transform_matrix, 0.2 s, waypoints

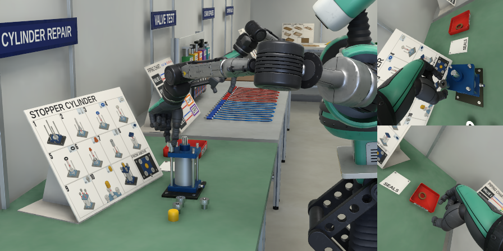R 444 -291 231, 0 0 -100, 100 -1 0, 22, tips 15 22 124, 15 73 126, 7 44 74, -10 40 66, -21 39 59. L 523 131 154, 0 1 -100, -58 81 1, 16, tips 15 -25 124, 15 -69 125, 7 -43 67, -10 -41 59, -22 -40 54. Base. Camera 178 1563 525, 20 -96 -22, -98 -20 0
right matrix: 0.011 1.000 -0.003 0.444 1.000 -0.011 0.004 -0.291 0.004 -0.003 -1.000 0.231; gripper: 0.022; thumb: 0.015 0.022 0.124; index: 0.015 0.073 0.126; middle: 0.007 0.044 0.074; ring: -0.010 0.040 0.066; little: -0.021 0.039 0.059
left matrix: -0.812 -0.583 -0.003 0.523 -0.583 0.812 0.005 0.131 -0.001 0.006 -1.000 0.154; gripper: 0.016; thumb: 0.015 -0.025 0.124; index: 0.015 -0.069 0.125; middle: 0.007 -0.043 0.067; ring: -0.010 -0.041 0.059; little: -0.022 -0.040 0.054
base: 0.000 0.000 0.000

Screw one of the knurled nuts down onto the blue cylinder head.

right matrix: 0.011 1.000 -0.003 0.444 1.000 -0.011 0.003 -0.291 0.003 -0.003 -1.000 0.231; thumb: 0.015 0.021 0.124; index: 0.015 0.072 0.126; middle: 0.006 0.044 0.074; ring: -0.010 0.041 0.065; little: -0.021 0.040 0.058
left matrix: -0.569 -0.822 0.001 0.523 -0.822 0.569 0.002 0.131 -0.002 0.000 -1.000 0.154; gripper: 0.017; index: 0.015 -0.068 0.126; middle: 0.007 -0.043 0.073; ring: -0.010 -0.041 0.062; little: -0.021 -0.039 0.058
